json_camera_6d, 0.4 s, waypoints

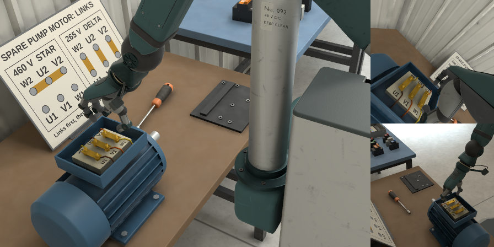R -167 5 1003, 7 76 64, -86 -29 43, 37, tips 15 12 112, 15 83 114, 6 43 74. Base. Camera 868, -6 -77 -64
{"arm": {"position": [-0.167, 0.005, 1.003], "rotation": [-0.511, 0.580, -0.634, -0.857, -0.287, 0.428], "gripper": 0.037, "thumb": [0.015, 0.012, 0.112], "index": [0.015, 0.083, 0.114], "middle": [0.006, 0.043, 0.074]}, "base": [0.000, 0.000, 0.000]}

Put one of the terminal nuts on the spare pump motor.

{"arm": {"position": [-0.167, 0.003, 1.005], "rotation": [-0.503, 0.582, -0.638, -0.861, -0.282, 0.422], "gripper": 0.037, "thumb": [0.015, 0.012, 0.112], "index": [0.015, 0.083, 0.114], "middle": [0.006, 0.043, 0.074]}, "base": [0.086, 0.007, 0.157]}
